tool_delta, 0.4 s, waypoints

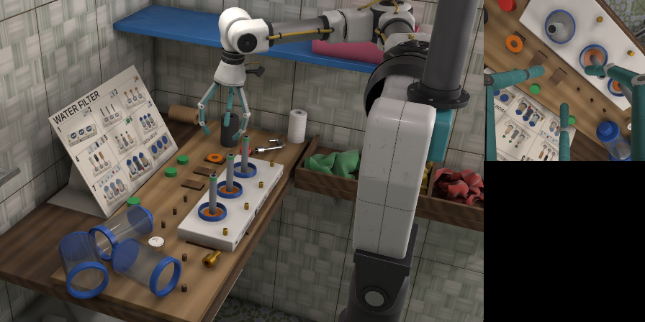R -17 716 1412, -8 100 6, -17 4 -98, 70, tips 0 -40 200, 36 21 200, -37 21 200. Base. Camera 1702, 2 50 87, 100 -5 0

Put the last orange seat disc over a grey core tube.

R460419557513490433499t500500500i500501501m501499500 B500500500
